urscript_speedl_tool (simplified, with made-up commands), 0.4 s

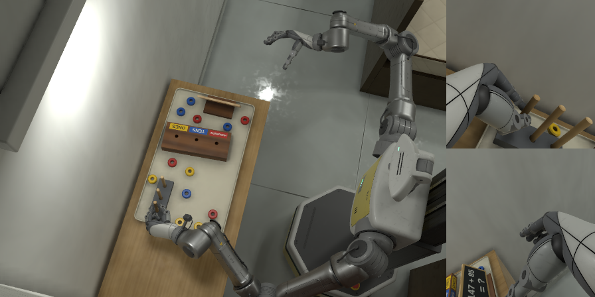R 237 1505 990, -72 57 -40, -51 -4 86, 104, tips 9 -10 133, 25 112 135, 6 113 135, -11 113 131. L -204 1642 425, -21 53 82, 97 -1 25, 2, tips 16 -36 135, 17 -61 137, 7 -47 81, -11 -43 71. Camera 2517, 2 93 37, 100 -2 0

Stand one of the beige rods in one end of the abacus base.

right: speedl(in_tool([0.000, 0.000, 0.000, 0.00, 0.00, 0.00]), a=5)
right: rq_move(0)
right: set_thumb([0.000, 0.000, 0.000])
right: set_index([0.000, 0.000, 0.000])
right: set_middle([0.000, 0.000, 0.000])
right: set_ring([0.000, 0.000, 0.000])
left: speedl(in_tool([0.005, -0.001, -0.003, 0.00, 0.00, 0.00]), a=5)
left: rq_move(254)
left: set_thumb([0.002, -0.025, -0.009])
left: set_index([0.005, 0.019, -0.011])
left: set_middle([0.000, -0.002, -0.009])
left: set_ring([0.000, 0.000, -0.011])
